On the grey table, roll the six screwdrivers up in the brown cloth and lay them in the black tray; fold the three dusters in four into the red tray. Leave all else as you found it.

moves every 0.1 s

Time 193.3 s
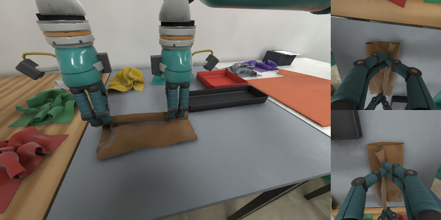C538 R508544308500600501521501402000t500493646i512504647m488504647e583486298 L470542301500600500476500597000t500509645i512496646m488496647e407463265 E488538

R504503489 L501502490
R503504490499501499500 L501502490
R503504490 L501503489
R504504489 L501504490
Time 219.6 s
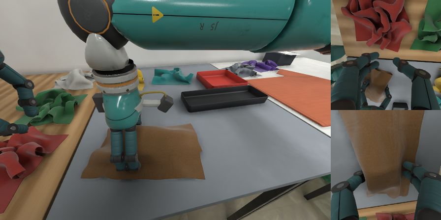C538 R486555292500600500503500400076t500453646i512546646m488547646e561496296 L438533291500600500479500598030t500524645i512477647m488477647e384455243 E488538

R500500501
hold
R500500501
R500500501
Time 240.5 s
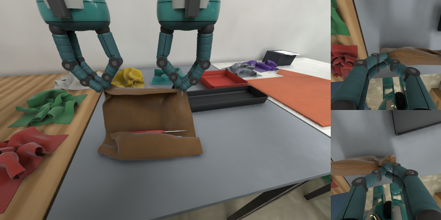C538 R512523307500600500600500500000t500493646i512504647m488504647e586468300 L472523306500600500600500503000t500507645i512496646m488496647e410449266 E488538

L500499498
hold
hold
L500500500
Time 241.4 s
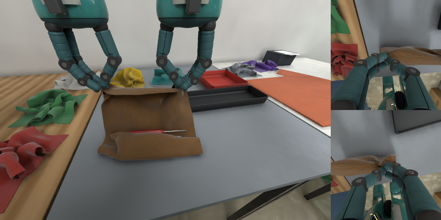C538 R512522305500600500600500500000t500493646i512504647m488504647e586467300 L472522304500600500600500503000t500507645i512496646m488496647e410448266 E488538

R501496495 L500496495
R500496495 L500496495
R500496495 L500496495
R500496495 L500496495
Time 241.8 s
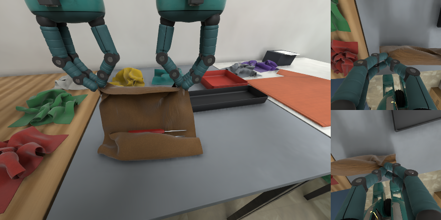C538 R512520303500600500600500501000t500493646i512504647m488504647e586466300 L472520302500600500600500503000t500507645i512496646m488496647e409447265 E488538

R500496496 L500496496
R500497497 L500497497
R500498497 L500498497
hold
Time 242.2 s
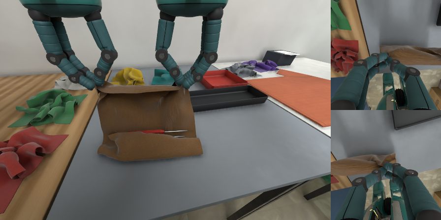C538 R512518301500600500600500501000t500493646i512504647m488504647e586466300 L472519301500600500600500503000t500507645i512496646m488496647e408446264 E488538

hold
L500500500
R501500500
hold
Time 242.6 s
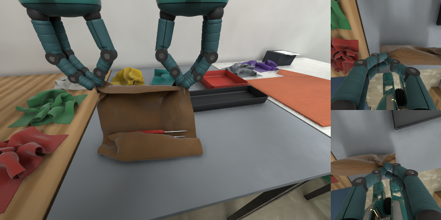C538 R512518301500600500600500500000t500493646i512504647m488504647e587466300 L472518301500600500600500503000t500507645i512496646m488496647e408446264 E488538

hold
hold
R500499498 L500499498
R500499496 L500499496
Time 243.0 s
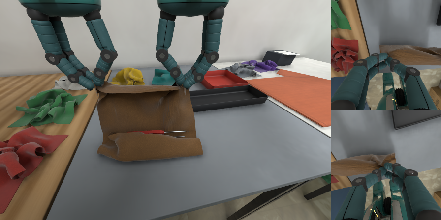C538 R512518301500600500600500500000t500493646i512504647m488504647e587466300 L473518300500600500600500503000t500507645i512496646m488496647e408446264 E488538

R500498494 L500498494
R500498493 L500498493
R500498493 L500498493
R500498492 L500498492
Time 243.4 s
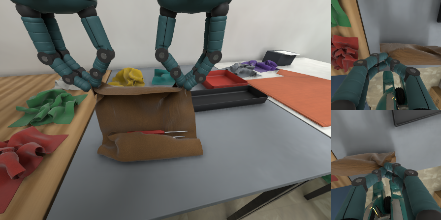C538 R512518298500600500600500500000t500493646i512504647m488504647e587465300 L473518297500600500600500503000t500507645i512496646m488496647e407445263 E488538

R501498492 L501498492
R501498492 L501498492
R500499494 L500499493
R500499495 L500499495
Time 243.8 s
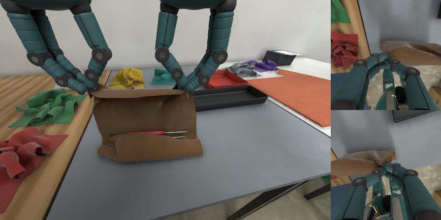C538 R512517295500600500600500500000t500493646i512504647m488504647e587465300 L473517294500600500600500503000t500507645i512496646m488496647e406445263 E488538

R500499497 L500499497
R500499498 L500499498
hold
hold
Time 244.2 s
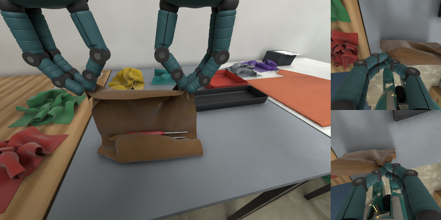C538 R512517294500600500600500500000t500493646i512504647m488504647e586465300 L473517293500600500600500503000t500507645i512496646m488496647e406444262 E488538

hold
R500501496499500500500 L500501496499500500500
R501501492498500500500 L500501492498500499500
R501502488497500499500 L500502488496500499500
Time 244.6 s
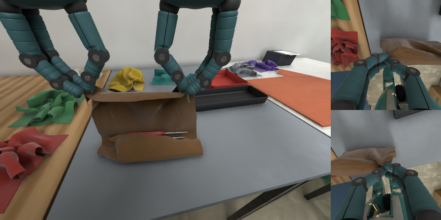C538 R512517292500600498600500500000t500493646i512504647m488504647e586465300 L473517291500600499600500503000t500507645i512496646m488496647e405445262 E488538

R500504485495500499500 L500504485495500499500
R500505484494500499500 L501505484495500499500
R500506485495500499500e498502501 L501506484495500499500
R501507485495500499500 L501507485495500499500
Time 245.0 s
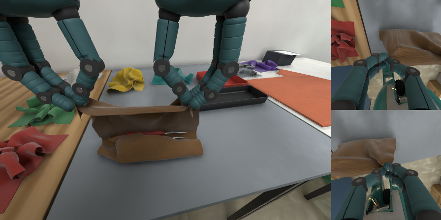C538 R512519285502600491600498500000t500493646i512504647m488504647e586467301 L473519285502600492600498504000t500507645i512496646m488496647e404446261 E488538

R500508485495500499500 L500508485494500499500
R500509486495500499500 L500509486495500499500
R500510487495500499500 L500510487495500499500
R501511487495500499500 L500511488495500499500
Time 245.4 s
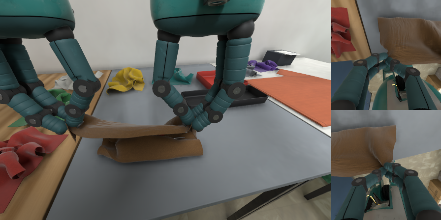C538 R513523279503599484600497501000t500493646i512504647m488504647e585470301 L473523278504599484600497504000t500507645i512496646m488496647e403449261 E488538

R501512488495500499500 L500512488495500499500e499505500
R500513489496500499500 L501513489496500499500
R500514490496500499500 L501514490496500499500
R500514491496500499500 L500515491496500499500
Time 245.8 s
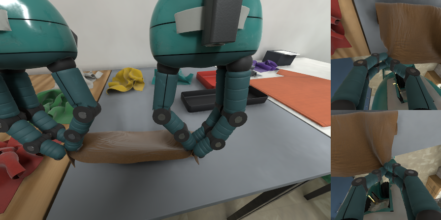C538 R513528274505597478600495501000t500493646i512504647m488504647e584475300 L474528274505597478600496504000t500507645i512496646m488496647e402453262 E488538

R500514492497500499500 L499515492497500499500
R500515493497500500500 L500515493497500500500
R500516493497500500500 L500516493497500500500
R501517494498500500500 L500516494498500499500
